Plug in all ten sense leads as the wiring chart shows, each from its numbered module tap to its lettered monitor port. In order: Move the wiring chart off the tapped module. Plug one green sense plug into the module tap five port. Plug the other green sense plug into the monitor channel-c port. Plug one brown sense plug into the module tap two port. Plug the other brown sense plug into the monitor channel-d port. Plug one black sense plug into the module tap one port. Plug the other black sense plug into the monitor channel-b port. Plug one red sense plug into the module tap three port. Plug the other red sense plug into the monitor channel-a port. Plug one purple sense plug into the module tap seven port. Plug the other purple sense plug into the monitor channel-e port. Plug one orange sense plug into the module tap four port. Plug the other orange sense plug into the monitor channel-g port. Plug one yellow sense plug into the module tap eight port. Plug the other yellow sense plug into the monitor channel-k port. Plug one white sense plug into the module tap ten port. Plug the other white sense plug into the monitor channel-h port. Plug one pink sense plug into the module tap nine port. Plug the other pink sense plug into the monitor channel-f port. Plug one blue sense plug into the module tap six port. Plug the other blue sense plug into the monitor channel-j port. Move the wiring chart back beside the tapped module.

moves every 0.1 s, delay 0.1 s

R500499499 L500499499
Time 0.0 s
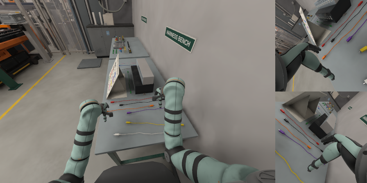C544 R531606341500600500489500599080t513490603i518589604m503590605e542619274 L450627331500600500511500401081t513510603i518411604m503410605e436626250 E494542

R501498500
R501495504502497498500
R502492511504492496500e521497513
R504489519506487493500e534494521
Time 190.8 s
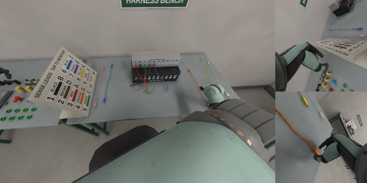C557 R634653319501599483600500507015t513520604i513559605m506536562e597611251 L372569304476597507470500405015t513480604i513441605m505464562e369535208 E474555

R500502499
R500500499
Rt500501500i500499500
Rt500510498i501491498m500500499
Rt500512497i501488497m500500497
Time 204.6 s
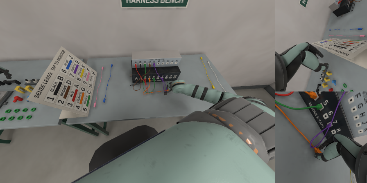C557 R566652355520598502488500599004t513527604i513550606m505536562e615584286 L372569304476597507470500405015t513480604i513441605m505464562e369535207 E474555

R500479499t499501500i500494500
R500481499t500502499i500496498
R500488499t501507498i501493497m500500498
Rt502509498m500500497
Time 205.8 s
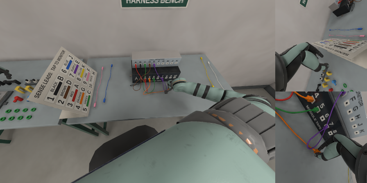C557 R565652355520598502488500599002t513528604i513548606m505537556e615584287 L372569304476597507470500405015t513480604i513441605m505464562e369535207 E474555

R501505499m500500498
hold
hold
Rt501507498m500501499
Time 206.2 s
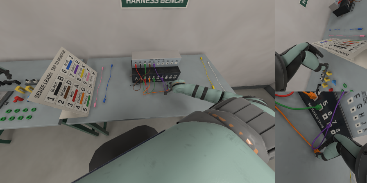C557 R566654355520598502488500599002t513528604i513548606m505537554e614585287 L372569304476597507470500405015t513480604i513441605m505464562e369535208 E474555

Rt501503499i501496499
Rt500499500i500501500m500500501
Rm500499501
R500499499t500499500i500502500
Rt500498500i499502500
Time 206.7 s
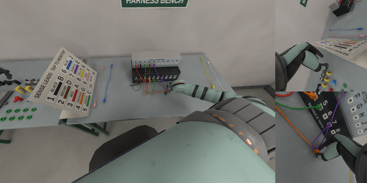C557 R566654355520598502488500599004t513526605i513550606m505537554e614585287 L372569304476597507470500405015t513480604i513441605m505464562e369535207 E474555

Rt500497500i499504500
Rt500493500i499509500m500499502
Rt500495500m500500504
Ri500505500
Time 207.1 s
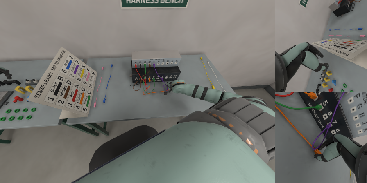C557 R566654355520598502488500599013t512521605i512557606m505536556e614585287 L372569304476597507470500405015t513480604i513441605m505464562e369535207 E474555

Rm500500502
Rm500500502
Rm500500502
hold
Rm500500502
R500493499m500500502
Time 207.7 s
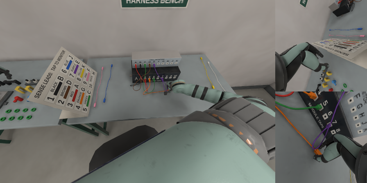C557 R566653355520598502488500599015t512520605i513559606m505536560e614585287 L372569304476597507470500405015t513480604i513441605m505464562e369535207 E474555

R500484500
R500480500m500500502
R501480499
R501485499
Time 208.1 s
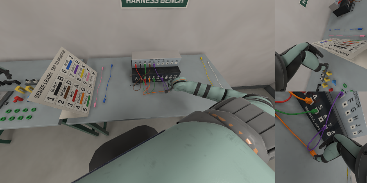C557 R566646355520598502488500599014t512520605i513559606m505536562e616580287 L372569304476597507470500405015t513480604i513441605m505464562e369535207 E474555

hold
R500498499
hold
hold
R501495499
